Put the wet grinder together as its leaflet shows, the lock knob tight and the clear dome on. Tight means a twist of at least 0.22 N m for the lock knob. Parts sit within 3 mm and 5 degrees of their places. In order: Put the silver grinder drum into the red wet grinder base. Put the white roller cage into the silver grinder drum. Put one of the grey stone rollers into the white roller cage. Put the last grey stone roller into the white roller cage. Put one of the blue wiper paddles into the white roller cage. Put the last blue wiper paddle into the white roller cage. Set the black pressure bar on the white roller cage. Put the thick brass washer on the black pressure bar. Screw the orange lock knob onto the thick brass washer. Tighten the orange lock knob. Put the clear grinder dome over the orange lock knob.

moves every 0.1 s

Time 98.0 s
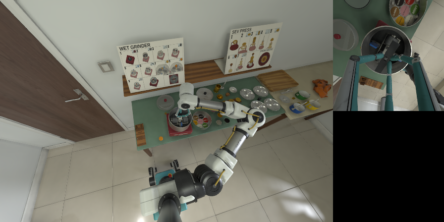C560 R528692355501600500512499401017t500478699i507508697m492508697e609631317

R498498498
hold
hold
hold
hold
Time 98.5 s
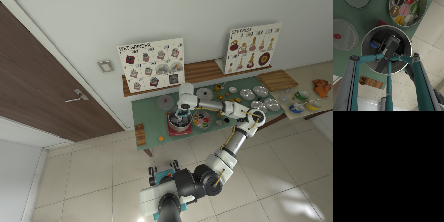C560 R528692355501600500512499401017t500478699i507508697m492508697e609631317

R500504498505500501500
R501510497510499502500
R502515496511499503500i498488497m501492498
R501516496509499503500
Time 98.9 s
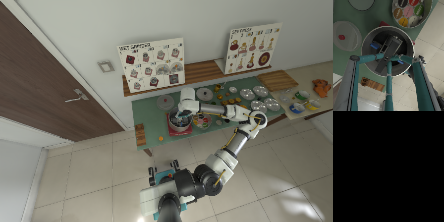C560 R528695355499600509513509401017t500477699i507507697m492508697e613633315

R500516497
R499515498
R499513499
R499511499
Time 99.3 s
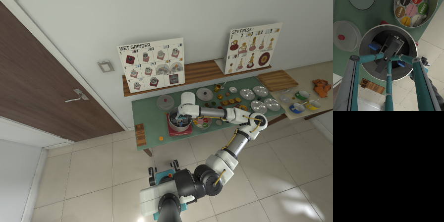C560 R528701355498599512513512402017t500477699i507507697m492507697e615636313

R499509499
R499508499
R499507498
R499506498i499488497m500491499
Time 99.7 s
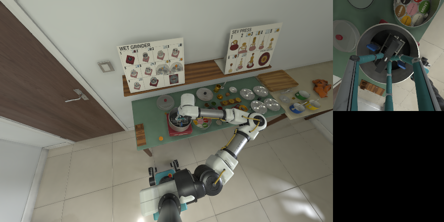C560 R528704355498599512513512402017t500477699i508507697m492507697e615637313

Re502499497
hold
hold
hold
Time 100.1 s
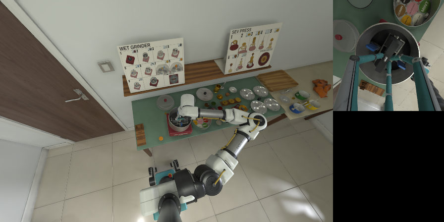C560 R528704355498599512513512402017t500477699i508507697m491507697e615637313

hold
Rt500508498i499494499m500496499
Rt500501500i500500501m501500500
Rt500499500i501500500m499500500
Rt500499500i502501500m498501500
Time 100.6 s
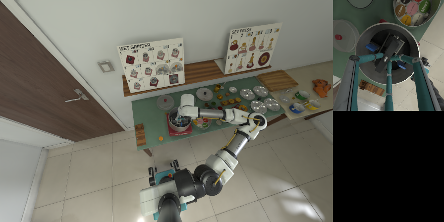C560 R528704355498599512513512402019t500475700i508508697m491508697e615637313

Rt500499500i503501500m497501500
Rt500498499i504501500m496501500
Rt500496500i512505502m489505502
Ri515506502m486506502
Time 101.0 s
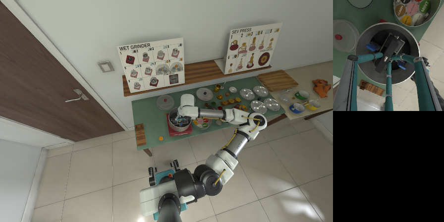C560 R528704355498599512513512402028t500472699i513509697m486509697e615637313

Rt500500501i513505503m486506503
Rt500502500i504501501m496501501
R499495499t500503500m501499501
R499487499i498499500
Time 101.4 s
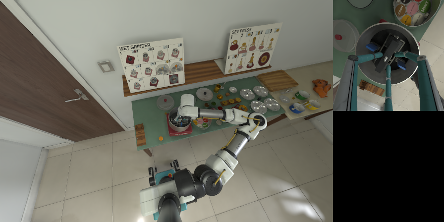C560 R528704355498599512513512402043t500473700i524514699m476514700e615637313

R499479499
R498472500
R493471503500499499500
R486473510501498499500
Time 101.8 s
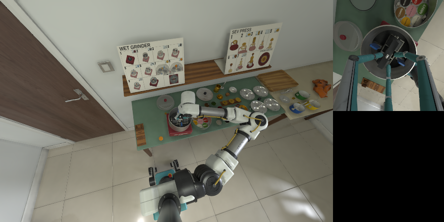C560 R528697355498599512513512402040t500474700i523513699m477513700e614634314

R474478519502496498500
R462486527503492497500
R453495534503488496500e455487532
R448504538504485495500
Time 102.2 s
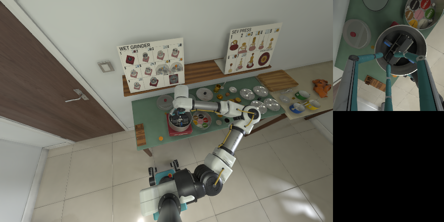C560 R517692364499599514521513403040t500474700i523513700m477513700e603630322

R449513539505484495500
R453521536505483495500
R460532531505483495500
R467543526505483496500
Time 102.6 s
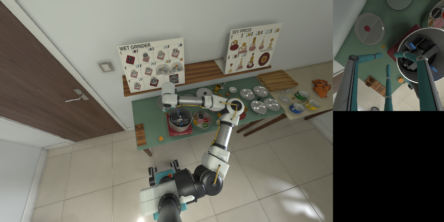C560 R503698377503598518540516410040t500474700i523513699m477513700e586630332

R475553521505482496500e477524515
R483559518504482496500e486528511
R490562516502482496500e489529509
R495563515501483496500e490531508
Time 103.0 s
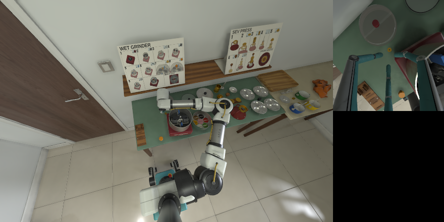C560 R496717384504597522558516420040t500474700i523513699m477513700e579638337

R500561513500486496500e492528506
R504555511499490497500
R506543508499494498500
R506529505499497500500
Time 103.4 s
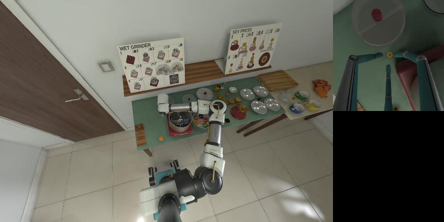C560 R497736388505598522569512429040t500474700i523513699m477513700e577647339

R504517502
hold
R501502499500500500500
hold
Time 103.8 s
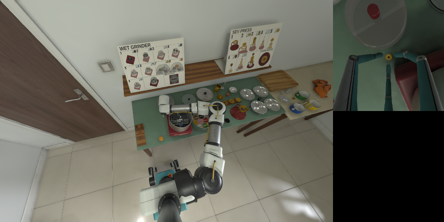C560 R498741389504598521570512430040t500474700i523513699m477513700e577649339

hold
hold
R500504501495500501500t500501500m501499500
R500510502491500502500t500505499i494497499m507496498
R500515503488500503500t500502500i498499500m502499500
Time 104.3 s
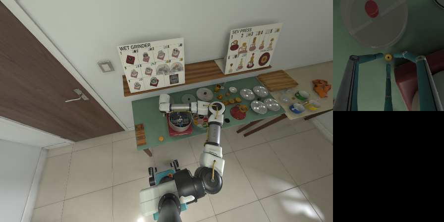C560 R498743389503599515570509429033t500477699i520511699m481511699e577650339

R500514502489500503500
R500511501492500503500
R500508500494500502500t500499500
R500505500496500501500
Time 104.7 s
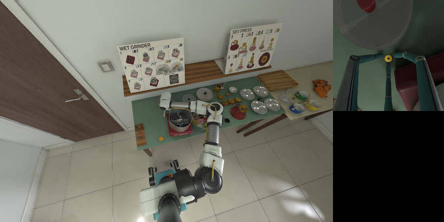C560 R498747389500600505570504428035t500476700i520512699m479512700e575653339

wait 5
R500500499m499501500
hold
hold
Rt500505500i496498500m504498500
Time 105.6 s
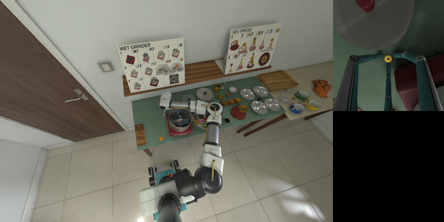C560 R498748390499600504570503428035t500476700i520512699m479512699e575653340

R500500499
Rt500505500i496497500
Rt500505500i496497500m504498500
Rt500505500i496498500
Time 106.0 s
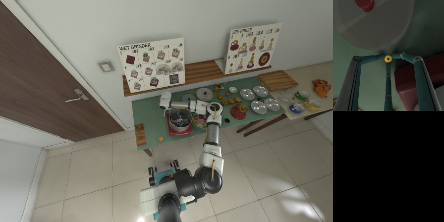C560 R498748390499600504570503428022t500484700i515508699m484509699e575653340

Rt500505500i496498500m504498500
Rt500501500i496498500
Rt500503499i496498499m503498499
Rt500507497i491495496m508495497
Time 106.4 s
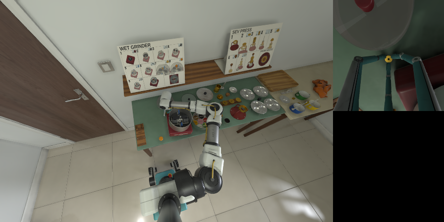C560 R499748390499600504570503428019t500486699i513508700m485509699e575653340

hold
R498495497502500500500
R494489493504500501500t500503499m506497498
R489477488506500501500t500504499i493496498m507497498
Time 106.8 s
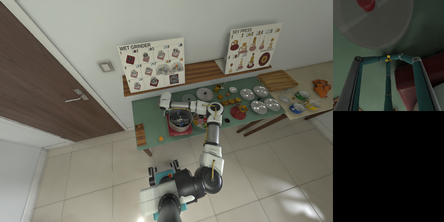C560 R498746388499600506570505428011t500490698i510506698m488506698e576653339

R485461483507499502500t500506498i492495497m508496497e508481497
R484448479506499501500t500507498i490494496m510495497
R486440476504498501500
R491436473501497500500
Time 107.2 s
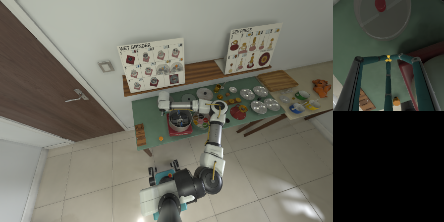C560 R493730383497599513570511430011t500490698i510506698m488507698e578646338

R497434471499496499500
R504434470497496499500e512467491
R510435469496497499500
R517439470496497499500
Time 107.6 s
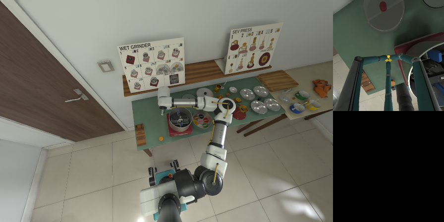C560 R494708373497599510573509433011t500490698i510506698m488507698e582635335

R525444470496497499500
R535454471497497498500
R545465471497497498500e540489476
R553477472497497499500e548497471
